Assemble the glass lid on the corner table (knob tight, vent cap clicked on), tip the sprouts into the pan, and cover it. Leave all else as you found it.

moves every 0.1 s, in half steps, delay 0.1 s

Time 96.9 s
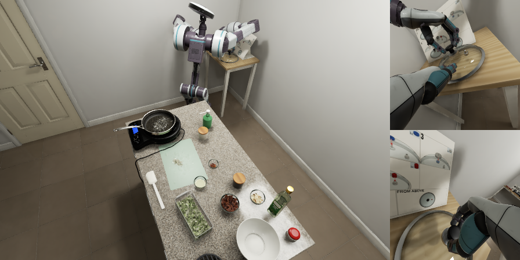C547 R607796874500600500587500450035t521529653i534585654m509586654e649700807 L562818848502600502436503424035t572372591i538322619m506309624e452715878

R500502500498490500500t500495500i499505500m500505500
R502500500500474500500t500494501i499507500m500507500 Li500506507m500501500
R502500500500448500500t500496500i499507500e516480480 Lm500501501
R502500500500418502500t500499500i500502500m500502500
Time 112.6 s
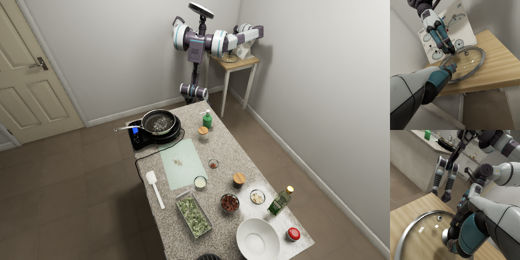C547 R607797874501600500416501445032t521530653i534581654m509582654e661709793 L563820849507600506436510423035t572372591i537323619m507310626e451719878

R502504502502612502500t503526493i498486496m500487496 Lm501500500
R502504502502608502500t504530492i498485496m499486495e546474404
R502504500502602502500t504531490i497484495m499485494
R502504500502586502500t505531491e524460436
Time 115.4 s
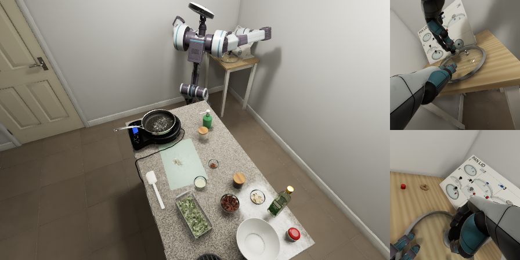C547 R607797874500600501550500587030t514530652i534579654m509584654e672704772 L563820848507600506436509424035t572372591i538322619m507310626e451719878

R502502504498540500500t520532490 Li500520518
R502502504498540498500e482500540
Rt521532490 Lm501500500
R502502502500514498500
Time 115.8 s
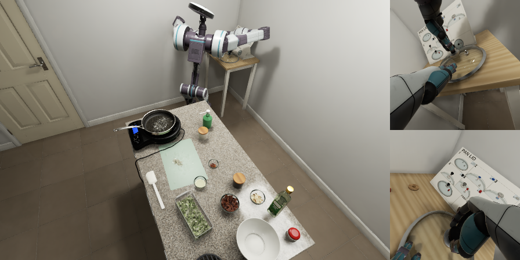C547 R607797874500600500567500574030t515531652i534578654m510584654e669705778 L563820848507600506436509424035t572372591i538322619m506310626e451719878

hold
Rt505527491m498481492
Rt496522493i498486496m499478492
Rt487517495m500483495
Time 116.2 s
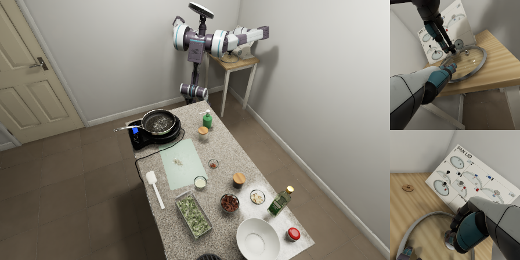C547 R607797874500600501571499570010t539546649i532573652m508581654e668705780 L563820848507600506436509424035t572372591i538323619m507310626e451719878

Ri499492498m500485495 Li499519517
Rt493509497i499491497m500485495
Rt492504499i500494499m500489496
R498506496498498502500t491487504i501509501m500503499
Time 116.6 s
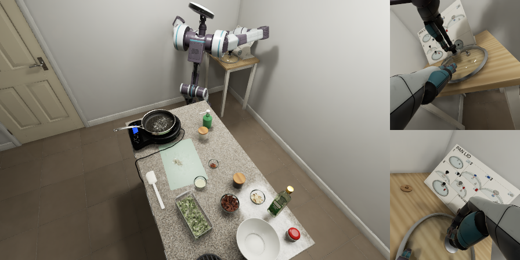C547 R608796875501600501572499570000t536555647i532569652m509576654e668705780 L563820848508600506436510424034t572372591i538323620m507310626e451719878

R496506496t488470506i501518502m500514500 Li498518517
Rt488465507i502523502m500514501
R500506496498496500500t485463504i501519501m501517501
R504504500500496500500t488477500
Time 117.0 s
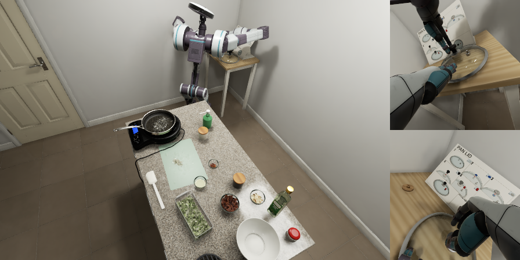C547 R607797874500600500571500570042t526527654i534589655m509589654e668705780 L563820848507600506435509424035t572372591i539323619m507310626e451719878

R502502504500496500500t496495499i500505500m500505500
Rt501504500
R502502502500492500500
R504502500500486500500 Li498518517
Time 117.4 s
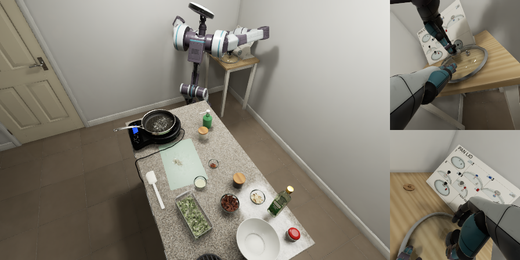C547 R607797874500600500570500572059t520517653i534597655m509597654e669705779 L563820848507600506435509424035t572372591i538323620m507310626e451719878

R508504496500478500500
R510504494500472502500e516494464 Li497518516
R512504492500468502500e520494454
R510502492500466502500e518496454
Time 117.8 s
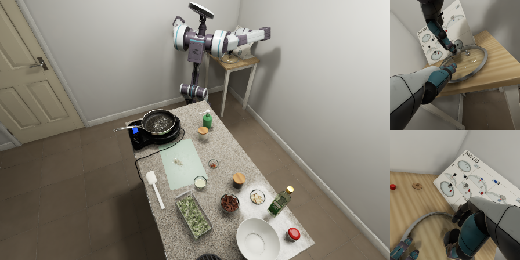C547 R608797872500600500557500582057t521519653i534597655m509597654e671705774 L563820848507600506435509425035t572372591i538323620m507310626e451719878

R508502494500472500500e514496464
R506504496500480500500
R504504500500488502500
hold
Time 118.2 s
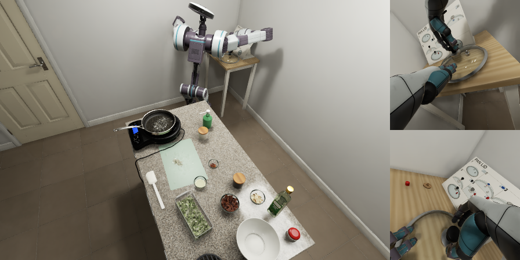C547 R610797871501600500541499591057t521519653i534597655m509597654e674704767 L563820848507600506435509425035t572372591i538323619m507310626e451719878

R502502502
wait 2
R502504504t500502500i500498500m500498500
R502506504498502500500t500505500i500495500m500495500
Ri500495500
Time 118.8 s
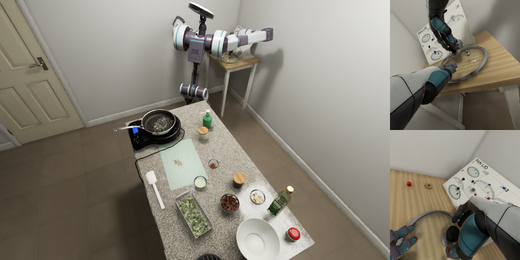C547 R610797871500600501540500592057t521519653i534596655m509596654e674704766 L563820848507600506435509425035t572372591i538323619m507310626e451719878

R502504502500502500500t500505500i500494500m500495500
Rt500504500i500494500m500495500
R502504502500502500500t500504500i500494500m500495500 Li497517516
Rt500504500i500494500m500495500
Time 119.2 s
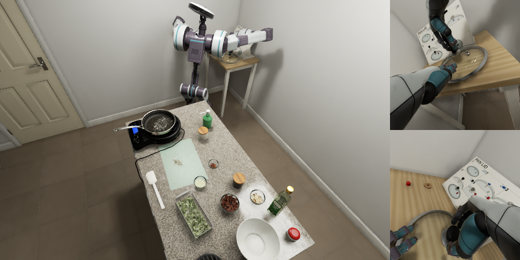C547 R610797871500600500541500591044t521525653i534589655m509590654e674704766 L563820848507600506435509425035t572372591i538323619m507310626e451719878

Rt500499500i500494500m500495500
R502502504500502500500i500494500m500495500
Ri500499500m500495500
Rm500495500
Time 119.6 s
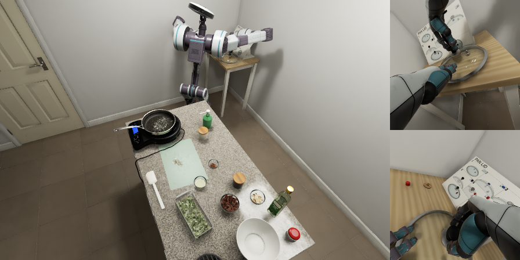C547 R610797871500600500542500591038t521525653i534583655m509583654e674704766 L563820848507600506435509425035t572372591i537323619m507310626e451719878

R502504502500504500500m500495500 Li498518517
R502504502500512500500t500503500i500498500m501500500
R500504502498522500500t501514498i499492498m500496498
R500504502498528500500t502524495i498487497m499491496
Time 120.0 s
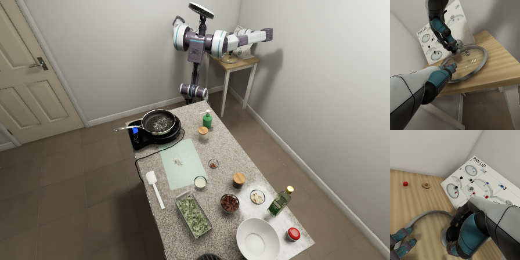C547 R610797871500600501546499589036t521524653i534583655m509580655e674705767 L563820848507600506435509425035t572372591i537323619m507310626e451719878

R500504504500530500500t504534490i497483494m499485493e488500530
R502502504500530500500
R502502504498530498500t508534490i497482494m499483493
R502502504498520498500t510533491
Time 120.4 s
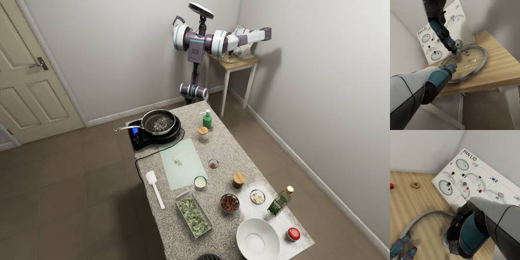C547 R609797871499600501562500578031t516528653i534580654m509579654e672705772 L563820848507600506435509425035t572372591i538323619m507310626e451719878

Rt512533490 Li498518517
R504502502
R504502502500502500500t514534490i497484495
hold
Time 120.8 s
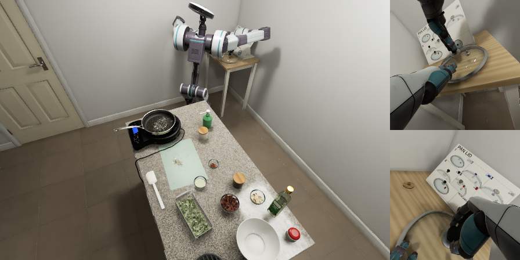C547 R609797871500600500568500573031t514528652i534579654m509579654e671705775 L563820848507600506435509425035t572372591i538323619m507310626e451719878

Rt508517497i498492498m500491497 L496520500
Rt499500500i500499500m500499500 L498510498
R504502502500500500500i500501500m500501500 L500502498
Rt500500499 L500496496
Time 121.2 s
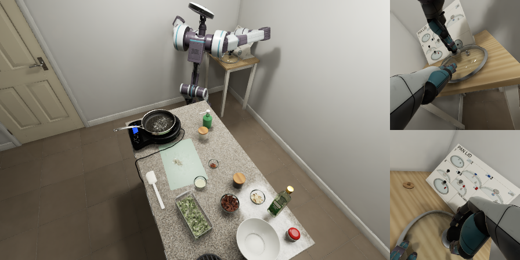C547 R610797871500600500568500573032t514527653i534580655m509579654e671705775 L563820848506600505435508424034t572372591i538324621m507310626e451718878

Rt501501500i500501500m500501500 L500490494
R500502502500498500500t501500500i500501500m500502500 L500486492i500515513
R500502502t501497500i500506500m500505500 L502484494e516468502
R502502502500496500500t505495500i500511500m500510500 L504480494i501507505e514468502
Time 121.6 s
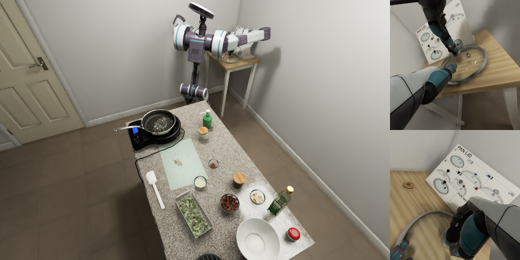C547 R610797871500600500568500574036t514525653i534581655m509581654e671705775 L563816847503600503435504424029t572372591i535335632m507310626e452715878

R502498500t507493500i499512500m500512500 L506476496i501502501e510470500
R500488500t506497500 L504474496i501492493e504474500
R498478500t503501500 L502474496i501487489e502476500
R498478498 L502478494i501488490e504482500
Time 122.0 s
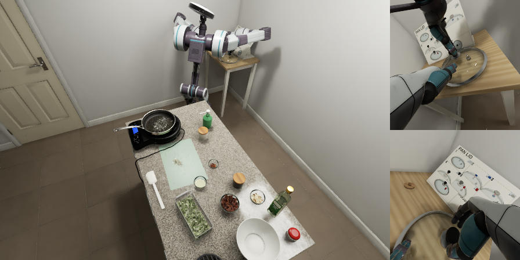C547 R610796871500600501566499575055t520518653i534594655m509593654e671705774 L564811846500600501435501424027t572372591i536339634m507310626e454709878

R500474500t500503501 L504480496i501490490
R500478500 Li501494493
R500478500t500501500
R500476500e500486496
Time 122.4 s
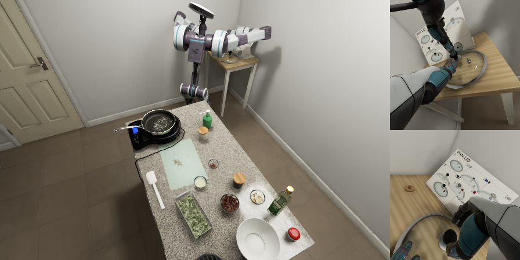C547 R610791871500600500566499575053t521521653i533595655m509594654e671703773 L564808845500600500435500424034t572372591i537324621m507310626e454706878

R500482500e498484500
R500492500e498490502
hold
R500498502
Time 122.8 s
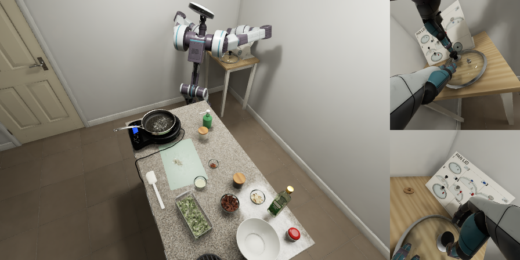C547 R610788871500600500566500575052t521522653i533595655m509594654e672700772 L564808845500600500435500424035t572372591i538323619m507310626e455707878

hold
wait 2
R498500498
R498500496 L500500500
hold
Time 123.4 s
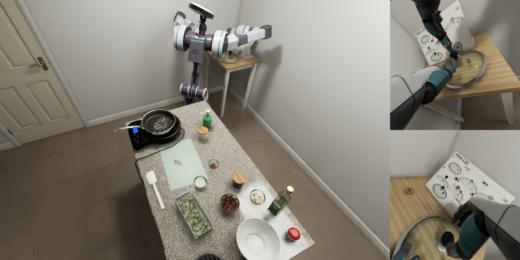C547 R610787871500600500566500575052t521522653i533595655m509594654e671700772 L564808845500600500435500424035t572372591i538323619m507310626e454707878

hold
R500500500
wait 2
Lt511507504i497504506m499507507
Lt527536523i492518518m498548528
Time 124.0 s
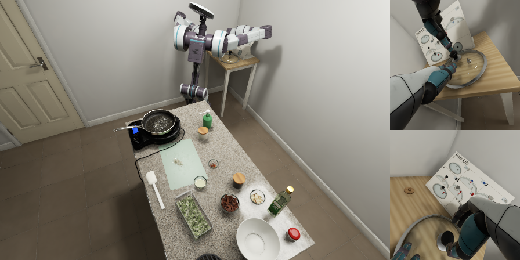C547 R610787871500600500566500575052t521522653i533595655m509594654e672700772 L564808845500600500435500424035t572372592i538323620m507311626e454707878

Lt519572545i487531525m499607516
Lt481600555i489539525m502617469
Lt430601540i492527515m504578444
Lt432571517i497517508m503527457
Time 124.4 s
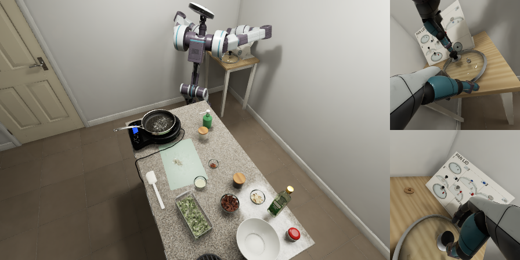C547 R610787871500600500566500575052t521522653i533595655m509594654e672700772 L564808845500600500435500424041t582458646i524359648m507433625e454707878

Lt461538500
Lt486516496m500502492
R500498500 L500498500t493502499i500502501
R500478500 L500482504t494494500i499505501
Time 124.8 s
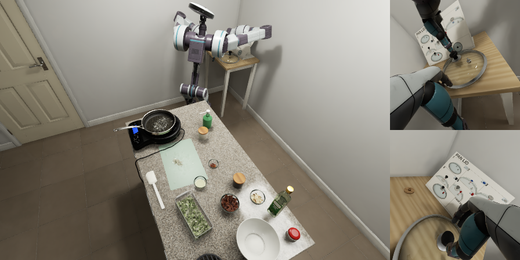C547 R610787871500600500566500575052t521522653i533595655m509594654e672700772 L564808845500600500435500424084t526512653i522370653m509446595e454707878

R500450500 L500462514t497490501i499508502
R500418500e500464486 L500458546500502500500t499490500i500509501e472456494
R500400500e500454484 L498470576500506500500t500490500i500506500e458458492
R500388500e500450480 L498486602500506500500t500490499i500505498e454468492
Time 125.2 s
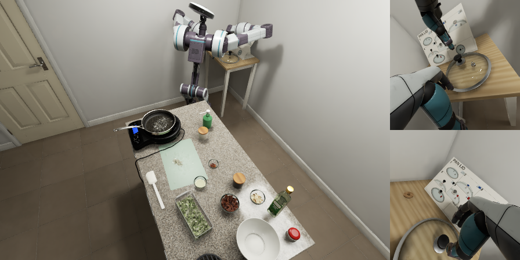C547 R610776871500600501566499575052t521522653i533595655m509594654e672697770 L564802851500600500434500425064t522500654i522385657m508446593e452702878

R502394496498498500500e504456474 L498498608498506500500t500490500e460482492
R516426474498486500500e516478442 L500500612500506500500t500489500e464484494
R534472446498474500500e532506404 L500500612500506500500t500489500i500502499e474488494
R546524424498468502500e540538380 L500502608500506500500t500490500i500506500e478490496
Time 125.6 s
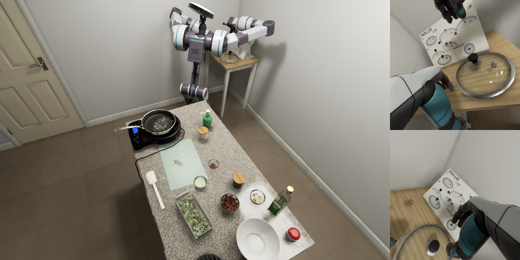C547 R611758867501600500562500579052t521522653i533595655m509594654e673688764 L564801873499600500431499428049t522487653i522389654m508446593e444696876

R548552420500466502500e537550372 L504494610502506498500t500491500i500509500e486486496
R546574420500466502500e529560372 L500500608502506498500t500491500i500510500e494492498
R544576424500466500500e523558370 L498500612500506498500t500492500i500511500e500488498
R544574426500466500500e513556370 L498500612500506500500t499499500i500511500e512490500
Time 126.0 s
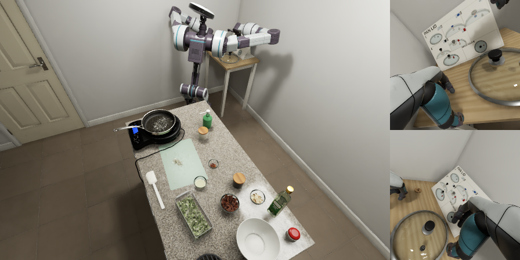C547 R621768852500600500542500591052t521522653i533595655m509594654e680697739 L564801895500600500428500431032t522476653i522400655m508446593e441694875

R544574424500466502500e505552370 L498498612500506500500t500499500i501510500e516490500
R546576422500466502500 L500500608502506500500t500498500i500505500e518496502
R546574424500466502500 L500500608502506498500t500500499e512526506
R542574426500466502500 L500516596t501490498i501510498m500500497e510544508
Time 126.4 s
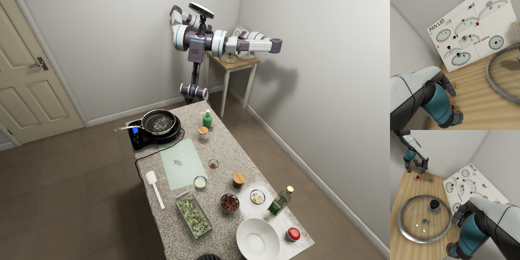C547 R630783837501600500518500598052t521522653i533595655m509594654e681708714 L564800917499600500424499434025t521473653i522410655m508446593e444692875

R540568432500468502500 L498532582500504500500t500499500i500502500m500499500
R532554446500476502500 L498538552t500494499i500506499m500500499
R524538462500484502500 L500534522t499504501i499497501m500500501
R512520478 L500522502m500500501
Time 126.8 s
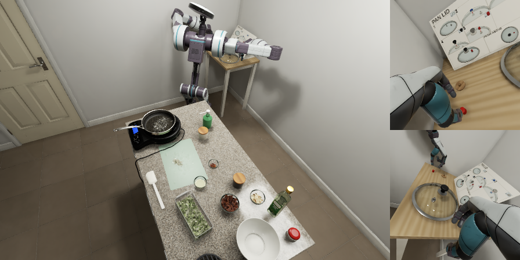C547 R637795824500600500499500600052t521522653i533595655m509594654e678715694 L564806931499600499423499436017t522468652i523415654m508446592e448700877

R504508492500496500500
Li500499500
hold
R500500500
